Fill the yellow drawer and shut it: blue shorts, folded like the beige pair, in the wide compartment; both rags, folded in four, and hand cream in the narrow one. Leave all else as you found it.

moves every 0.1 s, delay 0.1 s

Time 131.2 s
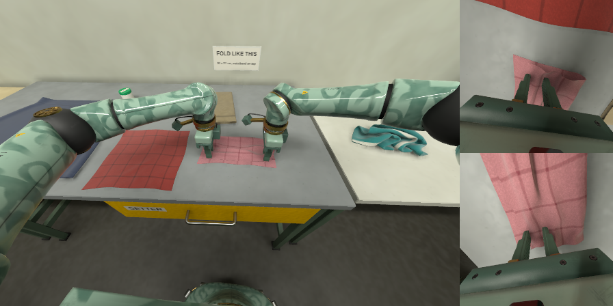C549 R533608340500600500510500599025e584530295 L481606344501600500509500600025e417549308 E506549

R500502495500500500507 L500503495499500500508
R500502495 L499502495
R500502495 L499502495
hold
hold
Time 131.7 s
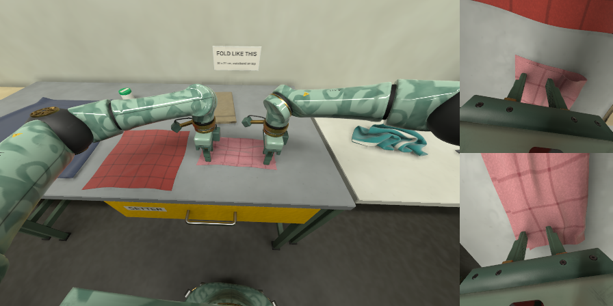C549 R532608338500600500511500599039e585530295 L480606342500600500509500600040e416549308 E506549

L500502498
hold
R500500499 L500500498
R500490499500499500500 L500490499
R500479499500500500504 L500480499500500500503
R500478503500506500500 L500479496501494500500
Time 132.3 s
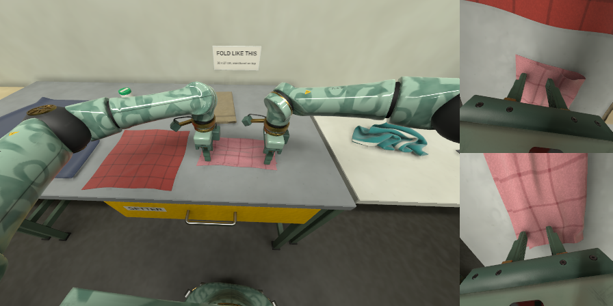C549 R532605338500600500510500600040e585529294 L480603341500600500509500600041e416548308 E506549

R500485506499513500506 L500486493501487500503
R501489508498516499500 L499490494502483499500
R501489509499517499503 L499490494502483499504
R501488509499517500500 L500490492502483499500
R501489508499517500503 L500490492502483499503
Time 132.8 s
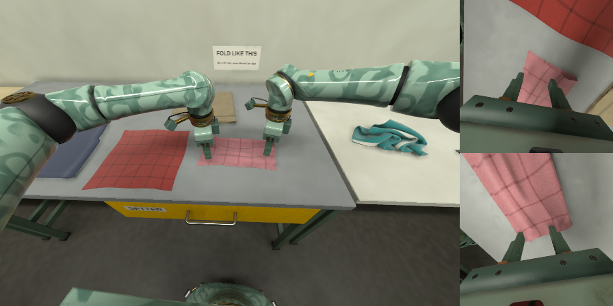C549 R533598342500600498535502594050e583525294 L480596338501600503483497599050e413542308 E506549

R500489508499517500500 L500491493501484499500
R500489509499517500504 L500490493501484499503
R501489509499516499500 L499490493502483499500
R501489508499516499503 L499490492502483499504
R501489509499517500500 L499490492502483499500
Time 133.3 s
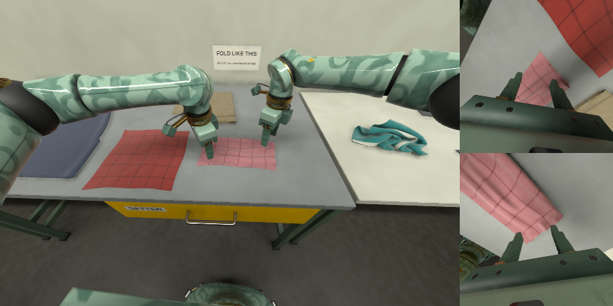C549 R533592347500600495563504578060e580523295 L480592334501600508453494588060e410536307 E506549

R499490509499517500500 L501491493502484499500
R493496507499516499500 L507497495502485498500
R487502505499515499500 L514502497501485497500
R484506504499514499500 L517504499502485497500
R483506504499514499500 L517504499502486497500
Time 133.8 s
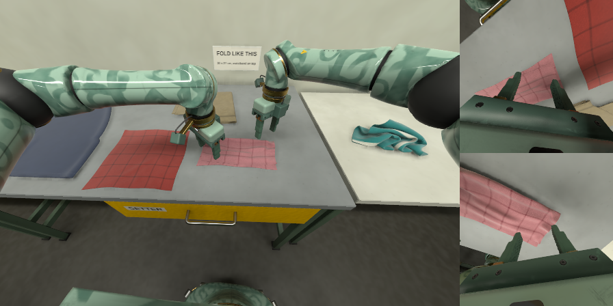C549 R530590351499600493584504555060e574524297 L484590332502599511428494569060e411531307 E506549

R483506504499515499500 L517504499502486497500
R483505505499515499500 L517504499503485497500
R483505505499515499500 L517505499503485497500
R483506504499515498500 L517505498502486497500
R483505504499514498500 L516504498502486497500
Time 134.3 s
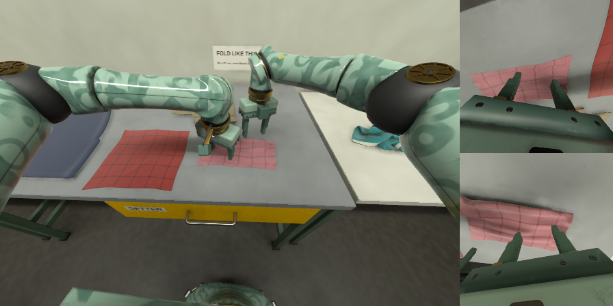C549 R520593354499600491596503529060e562528299 L493593331503598517412495546060e419531309 E506549

R483505504499514499500 L516504498503486497500
R483506505499515499500 L517504499503485497500
R484506505499515499500 L517504499502485497500
R484505504499513499500 L515504498502487498500
R487505504499511499500e451522488 L513503498502488498500
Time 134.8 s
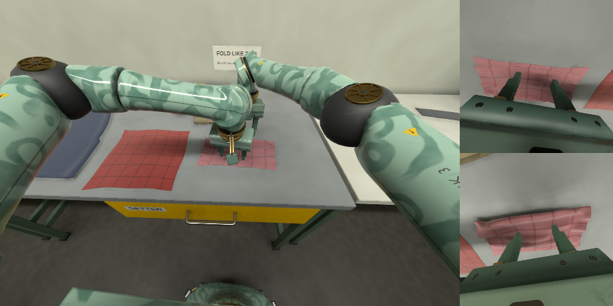C549 R511596357499599489600501501060e546534299 L502595331503597522402498520060e428530311 E506549

R491503501500508500500e453521487 L510501499502491498500
Re475511492 L505500499
hold
R500499499
R500499500 L500500500
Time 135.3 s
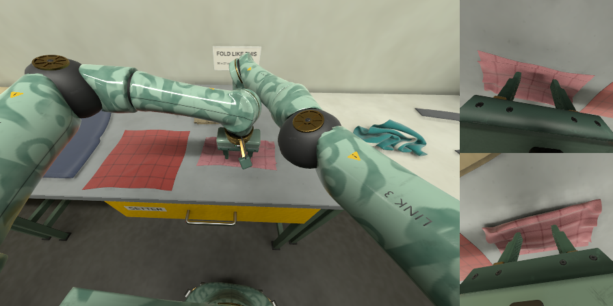C549 R508597357498599488600501492060e530541294 L505596331502597524400500510060e433529311 E506549

hold
hold
R502511502502501499500e524494510 L500510502
R503522504503502498500e531497510 L500520503
R502523504503501499500e512507504 L500522502
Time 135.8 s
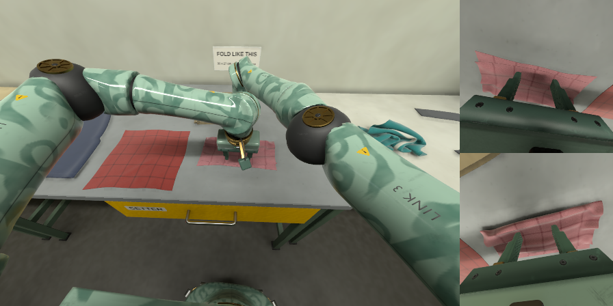C548 R509601358499600490600500491060e533541296 L505600332503597524401500510060e433531312 E506549

R500520502e496513498 L500517500
R499510499e495508497 L499508499
R500503499e498503499
hold
L500500500500499500500
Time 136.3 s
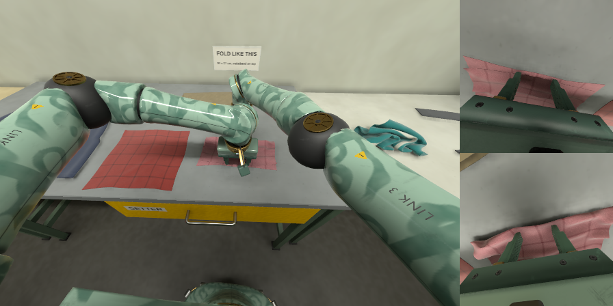C548 R509608359500600492600499491060e535544296 L505605332503597524401500510060e433535312 E506549

hold
hold
hold
R500500499 L500500499
R500501499 L500501500
R500502499 L500502500
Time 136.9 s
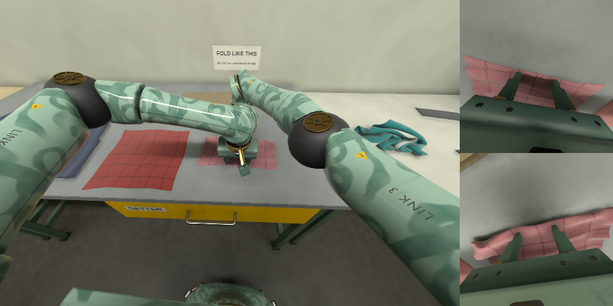C549 R509608359500600492600499491060e535544296 L505605332503597524400500509060e434535312 E506549

R500503499 L500503500
R500504499 L500503500
L500503501
L500504501
hold
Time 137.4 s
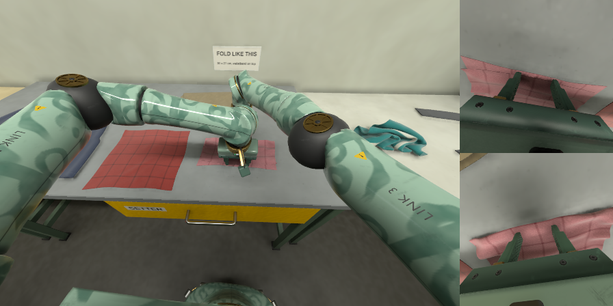C548 R509608359500600493600499491060e535544296 L505606332502597525400500509060e434536312 E506549

hold
hold
L500503500
R500503499 L500503500500500500500
hold
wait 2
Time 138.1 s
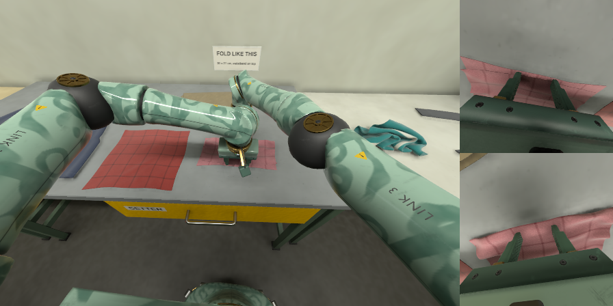C548 R509608359500600492600499491060e535544296 L505606332502597525400499509060e434536312 E506549

hold
L500502500
hold
hold
hold
L500503501500500500500
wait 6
R500504499
L499503500500500501500
hold
R500503499
hold
hold
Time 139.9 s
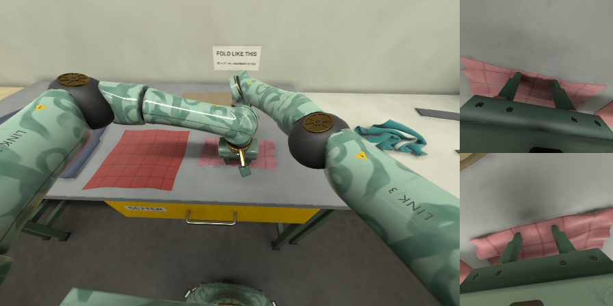C548 R509608359500600492600499491060e535544296 L505606332501597525400499509060e435536312 E506549

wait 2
R500504499
hold
R500504499499500500490 L500504500500500500490
R500504499499500500490 L500504500500500500490
R500504499499500500490 L499504500500500501490
R500504499499500500490 L499504500500500501490
R500504499500500500490 L499504500500500500490
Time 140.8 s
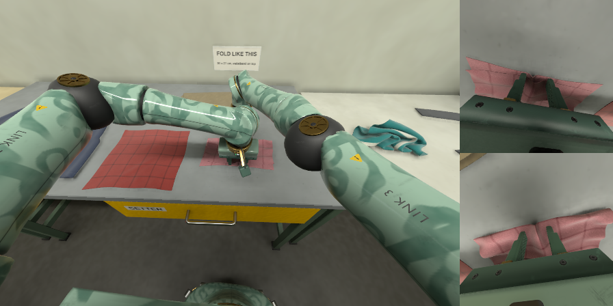C548 R509608359500600492600499491040e533545296 L505606333501597525400499509041e435536312 E506549

R500504499500500500490 L499504500500500500490
R500503499499500500490 L500504500499500501490
R500504499499500500490 L500504500499500501490
R500504499500500500490 L499503500500500500490
R500504499500500500490 L499504500500500500490
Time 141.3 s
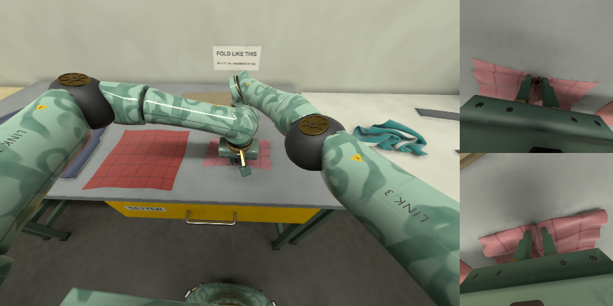C548 R509608359500600492600499490021e533545296 L505606332501597525400498509021e435536312 E506549

R500503500500500500494 L499504500500500500490
R500504500499500500494 L500504500500500500494
L500504500499500500494
hold
hold
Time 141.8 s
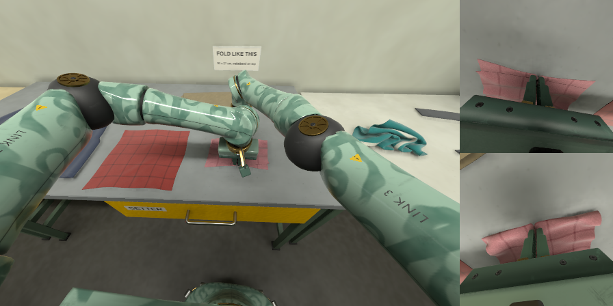C548 R509608359500600492600499490004e533545296 L505606333501597525400499509005e435536312 E506549

hold
L499504499500500500490
hold
R500503500 L500504500
hold
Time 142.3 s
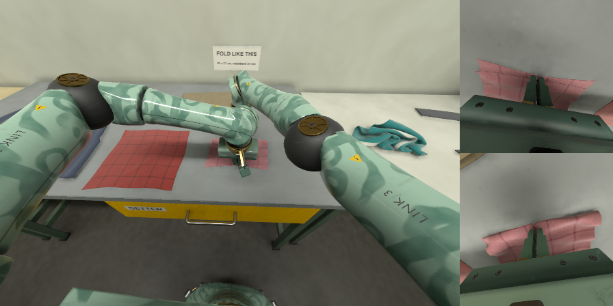C548 R509608359500600492600499490004e533545296 L505606333501597526400499509004e434536312 E506549

R500504500
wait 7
R500503500
hold
R500504500
hold
hold
hold
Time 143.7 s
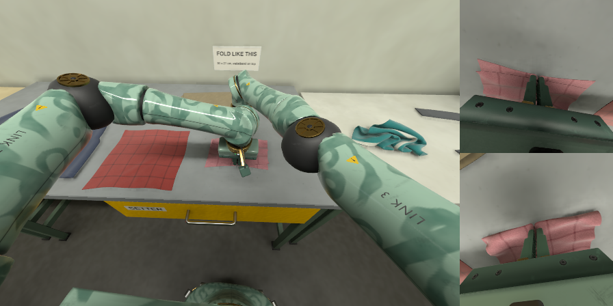C548 R509608359500600492600499490004e532545295 L505606333501597525400499509004e435536312 E506549

hold
hold
hold
hold
hold
R500503500
hold
R500504500
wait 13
R500501500 L500501499
R500489500e516486505 L500489500
R500475499500500500500e523476508 L500475499
R501470496e523474506 L500470496
R500472494 L500473494
R500477494 L500477494
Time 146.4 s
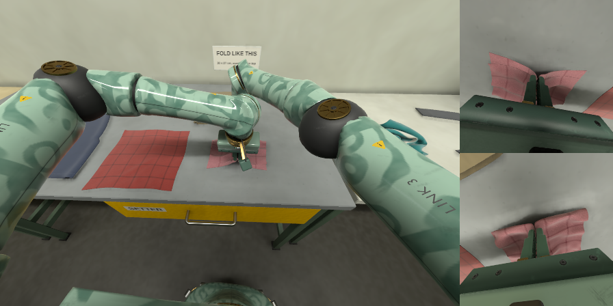C549 R509600358500600492600499490004e540538298 L505598332501597525400499509004e434530311 E506549

R500477494 L499477494
R497474491 L497475492
R494472489 L495472489
R494471488 L493471488
R493473488 L493473489
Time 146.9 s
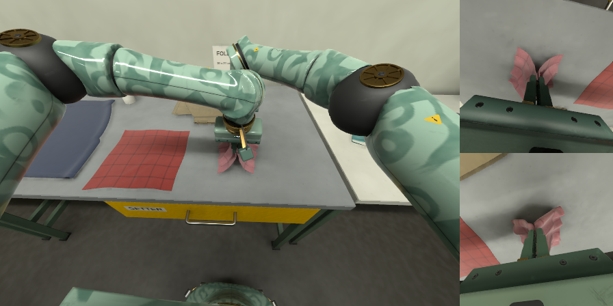C549 R507586354500600492600499490004e547526298 L504585328501597525400499509004e431520310 E506549

R491480486 L491480487
R489488484 L488487484
R487491484 L487490484
R486493483 L487492483
R484498479 L485498479
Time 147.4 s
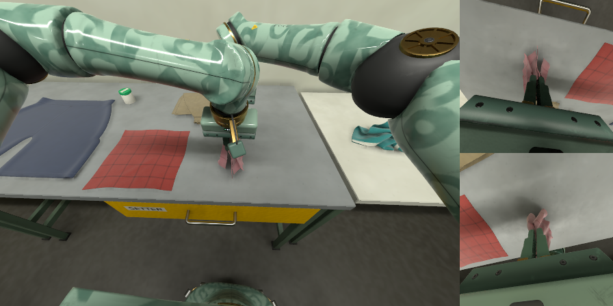C549 R502577347500600492600499490004e550519297 L498575321501597525400499509004e426512306 E506549

R484503476 L484504476
R489504484 L489505484
L496502494
hold
hold
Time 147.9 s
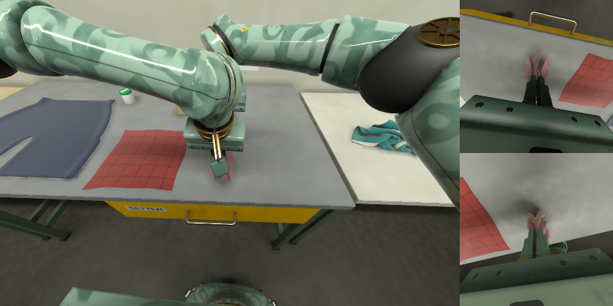C549 R496577339500600492600499490004e551517297 L492575312501597525400498509004e420510304 E506549

hold
hold
R500500499
hold
hold
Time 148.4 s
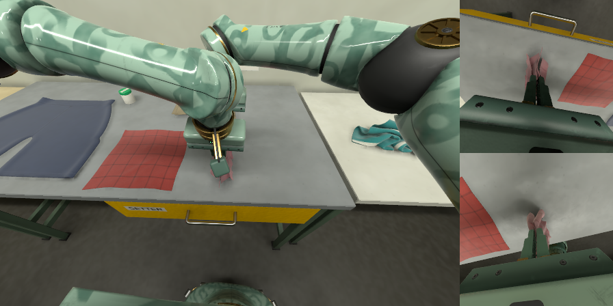C549 R496577338500600492600499490004e551517297 L492575312501597525400498509004e420510304 E506549

hold
hold
hold
hold
hold
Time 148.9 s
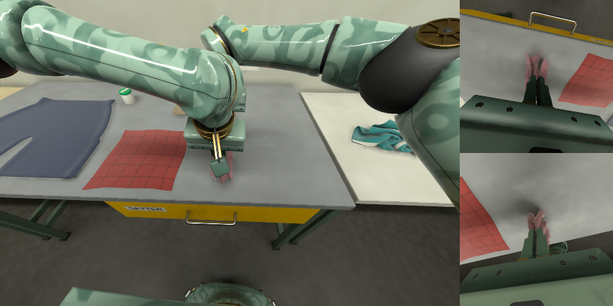C549 R496577338500600492600499490004e551517297 L492575312501597525400498509004e420510304 E506549

hold
hold
hold
hold
hold
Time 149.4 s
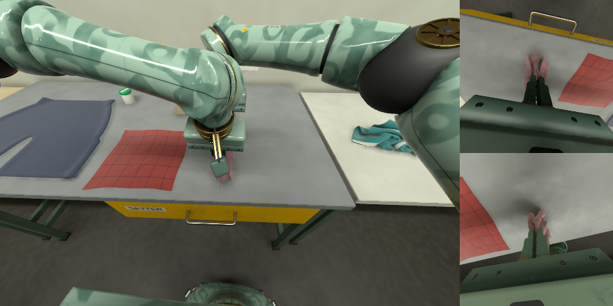C549 R496577338500600492600499490004e551517297 L492575312501597525400498509004e420510304 E506549

R510502499500500503500 L510503499500500503500
R519506498501500505500 L519506497500500505500
R525508498501500507500 L525508497501500507500e536498505
R523508498501500507500 L523508497501500507500e538502504
R521509498500500507500 L521510497501500506500e536502502
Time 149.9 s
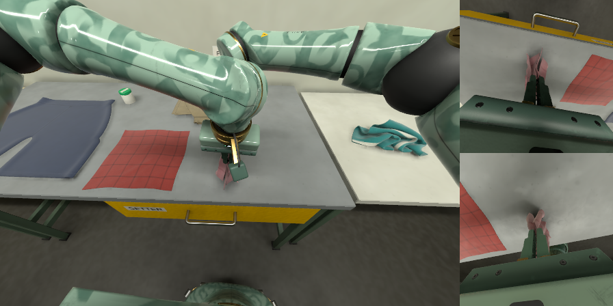C549 R502580338493600493599506490004e562519297 L498578312494597525401491509004e431509306 E506549

R521511498500500506500 L520511497501500506500
R520512498501500506500 L521512496501500506500
R520513498501500507500 L520513496500500506500
R519513498501500507500 L518513497500500506500
R518514498501500507500 L517514498501501507500
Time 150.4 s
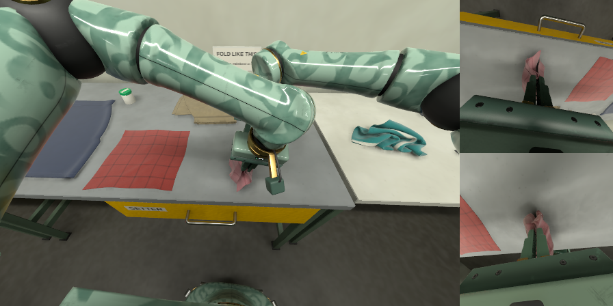C549 R513586337481598494598518491004e580525296 L510585311482595526403479509004e451511306 E506549

R516515498500500507500 L516515497501501507500
R515516499500500506500 L516516497501500506500
R514516499501500506500 L514517498501500506500
R512517499501500507500 L512517497500500506500
R511517499501500507500 L511517497500500506500
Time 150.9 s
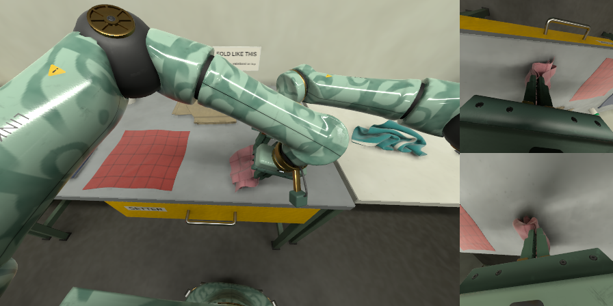C549 R522595336469595495595531491004e593533291 L518593310470591528406467508004e468516302 E506549

R510517499501500507500 L509517498501500507500e521523495
R508517499501500507500 L507518498501500507500e517528497
R507517500501501506513 L506518498501500506513e516527496
R507509500 L506510498500500504500e511518496
R507501498500500501519 L507501499500500501516e505511498
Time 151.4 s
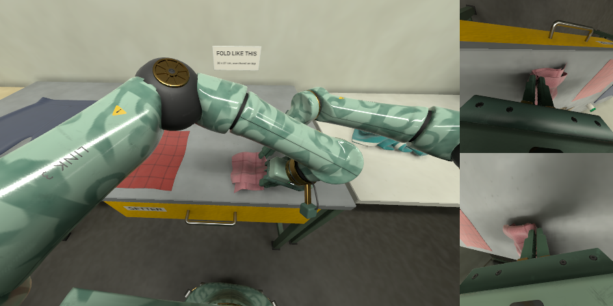C549 R527604335457590496590543491015e601542287 L523602309459587529411455508017e479527299 E506549

R508497498 L508497499e504510499
R509497499 L509497499e503513499
R511498499500500499500 L510499499500500499500e503515499
R512498498500500497500 L510499499500500498500e502515499
R511496498499500495500 L510496498500500496500e498510501
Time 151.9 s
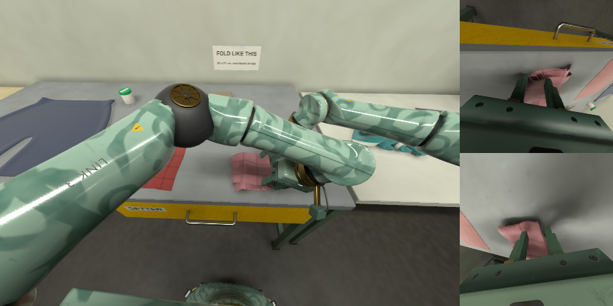C549 R532604335457590496590543491034e604542285 L528602309459587529411455508033e482534298 E506549

R509491498499500494500 L510491499500500494500
R508481499499500490500 L508481499499500490500
R507473499499500487500 L507472499499500486500
R504472498499500486500 L502473500499500486500
R503475498499500487500 L499478501499500488500
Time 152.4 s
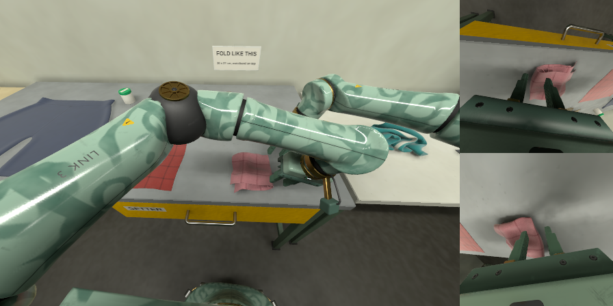C549 R537597334471595495595529491034e603534286 L534595308473592527405469509033e477533301 E506549

R503477499498500488500 L498481501500500488500
R504478499499498489500 L495482501499501489500
R506483499501493492500 L483486503497507494500
R510489499502488496500 L471491506495512498500e462508513
R512492499502485498500 L466493508493514500500e458511512
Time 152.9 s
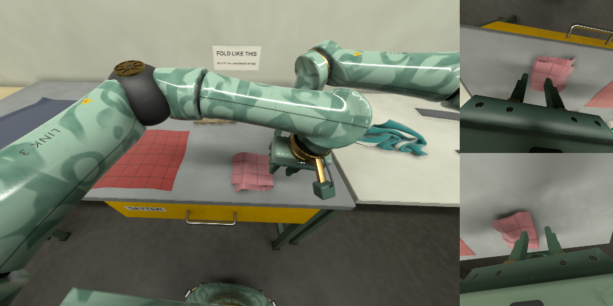C549 R540585334491599494599509495034e597521288 L530585309493596526402489514033e463530307 E506549

R512493499502485498500 L465493508493515501500e460509508
R512492499502485498500 L464493507494515501500
R512492498502485498500 L464493507494515501500
R511492498502485498500 L464494507494515501500
R511492499502485499500 L464494507493515501500
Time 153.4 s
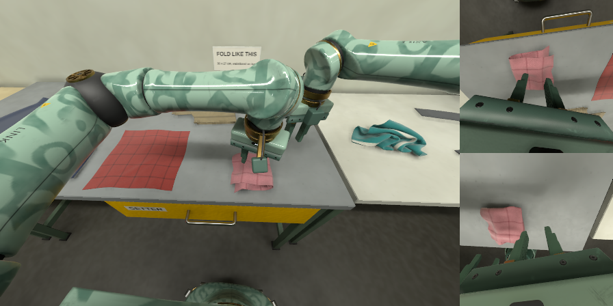C549 R547581334496600496597505523034e599517285 L512581313499599515409492541033e440535312 E506549

R512492499502485499500 L464493507493515501500e465509498
R512491499502485498500 L464492507494515501500e467508496
R512492499502485498500 L464493507494515501500e468505494
R511492499502486499500 L466493506494514501500e473503494
R506495499502491499500 L479496503496509501500e484501496
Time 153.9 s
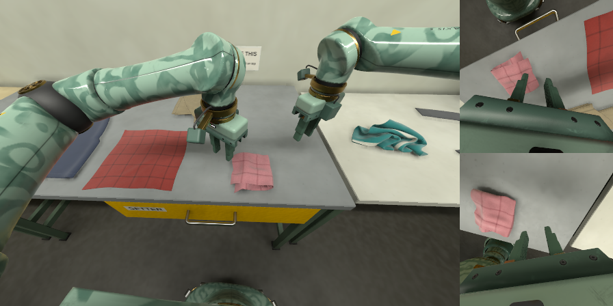C549 R553577333499600499586501550034e602514281 L492577317501600504425498566033e421538310 E506549

R502498499 L493499501
hold
hold
L500500500
B500505501
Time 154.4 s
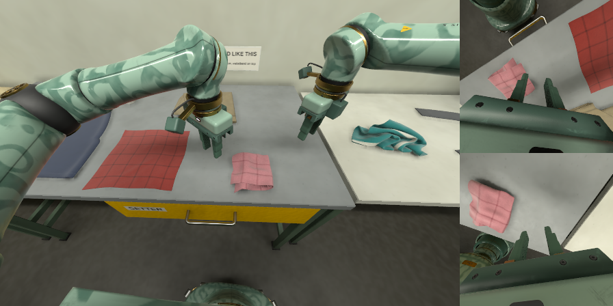C549 R555576333500600501582500557034e604513280 L487576318500600500430500571033e417538309 E506549

B499514502
R498499500 B498524503
B498533505
B498541506
B497547507
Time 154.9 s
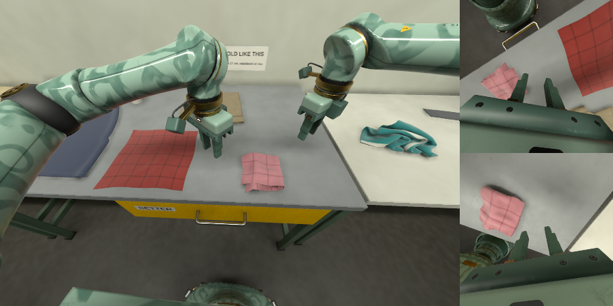C549 R555576333500600501582500557034e603513280 L487576319500600500430500571033e416538309 E506549

B497553508
B496558508
B496560508
B496561509
B496560509
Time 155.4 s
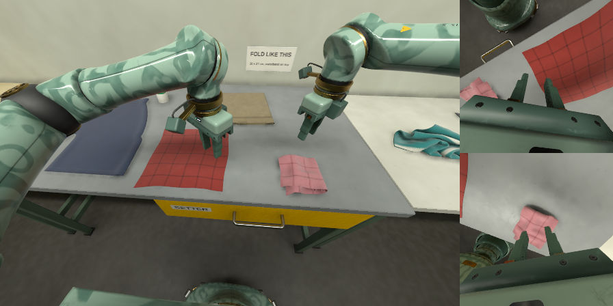C549 R555576333500600500582500557034e604513280 L487576319500600500430500571033e417538309 E506549

B497557508
B497552508
B497546507
B497539506
B498531504
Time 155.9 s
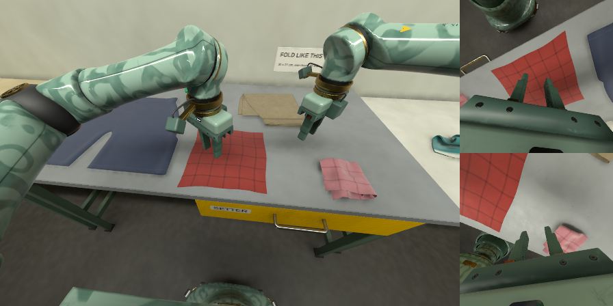C549 R555576333500600500582500557034e604513280 L487576318500600500430500571033e417539309 E506549

B499522503
B499512502
hold
hold
hold
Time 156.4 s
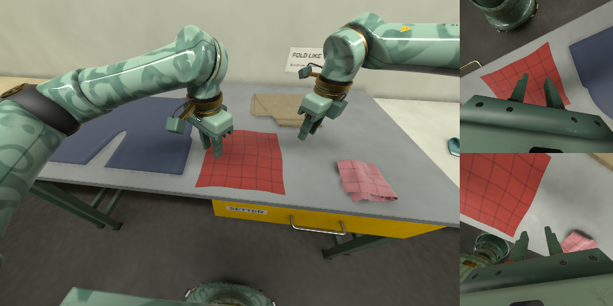C549 R555576333500600500582499557034e604513280 L487576319500600500430500571033e417539309 E506549

hold
hold
hold
hold
hold
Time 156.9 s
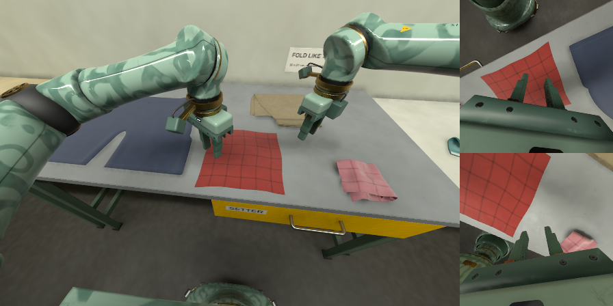C549 R555576333500600500582500557034e603513280 L487576319500600500430500571033e417538309 E506549

hold
R496505501500493500503 L497505507500507500503
R493511502500486500505 L493510514500514500505
R491513504500484500500 L491512517500516500500
R491512504500484500500 L492511517500516500500
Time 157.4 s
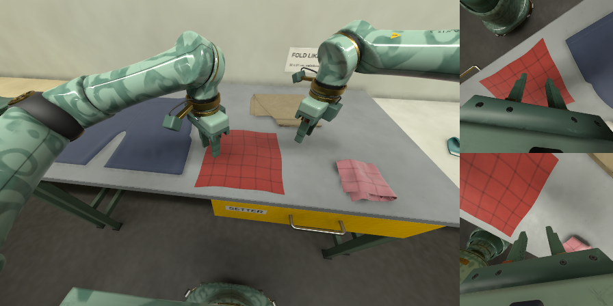C549 R553579334500600500574500567039e602514282 L485579323500600500440500580038e416542309 E506549

R491512503500484500500 L493511517501516500500
R491513503500484500504 L493512516501516500505
R491513503500484500500 L492512517500517500500e502520497
R491512503501484500500 L492511517500517500500
R491512503501484500500 L492511517501516500500
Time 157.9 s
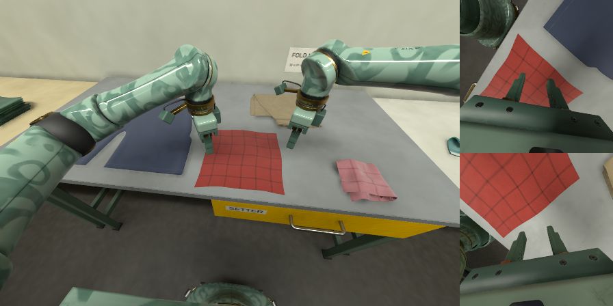C549 R548586336500600500550500587043e598517286 L481585332500600499468501595043e416551307 E506549

R492512503500484500505 L492511516501516500504e501510498
R491512503500484500500 L493511517501516500500e502509499
R491513503500484500500 L493511517501516500500
R492512503500484500500 L492512517501516500500
R492511503500485500500 L493511515500515500500e503507499
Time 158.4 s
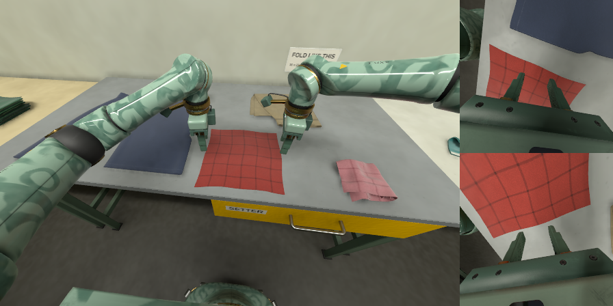C549 R543593338500600500521500598048e594521289 L478591342500600500499500600047e418558306 E506549

R495507501500491500500 L496506509500509500500e501500500
R498502500500497500503 L498501503501503500503
hold
hold
hold
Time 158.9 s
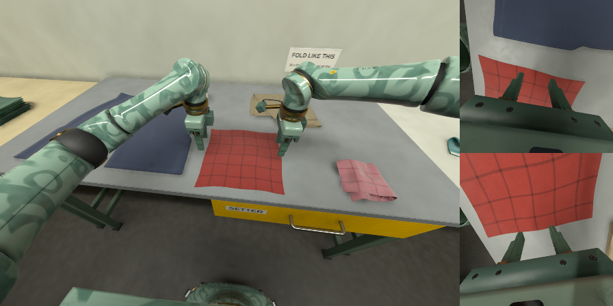C549 R542596339501600500510500600051e592523291 L476593346500600500510500599050e418560306 E506549

hold
R501508500501500501500 L503509499
R502517500 L507519499
R503522501 L509523499500500501500
R502520501 L507522499
R501518500 L503519499
